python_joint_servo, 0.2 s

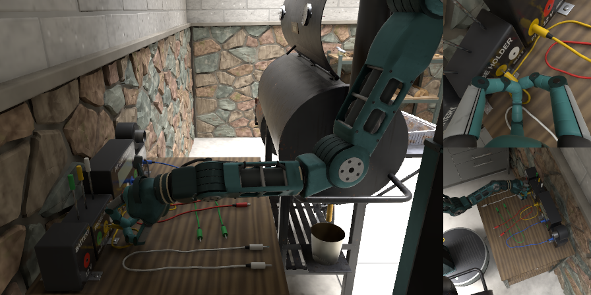R joints -7 16 78 -46 -25 -150, 653 -25 917, 55 -32 -77, -82 -7 -57, 0, tips 0 -1 132, 10 6 138, -10 6 138. Torso joints 751. Base. Camera 493 625 1354, -8 -93 -37, -100 9 -2
arm.servo_j([-0.114, 0.284, 1.362, -0.810, -0.443, -2.624])
arm.gripper.move(0.000)
arm.move_thumb(0.000, -0.001, 0.132)
arm.move_index(0.010, 0.006, 0.138)
arm.move_middle(-0.010, 0.006, 0.138)
torso.move(0.751)
base.move(0.000, 0.000, 0.000)

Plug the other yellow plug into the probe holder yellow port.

arm.servo_j([-0.103, 0.335, 1.294, -0.829, -0.412, -2.603])
arm.gripper.move(0.026)
arm.move_thumb(0.000, 0.014, 0.116)
arm.move_index(-0.021, -0.012, 0.101)
arm.move_middle(0.022, -0.013, 0.100)
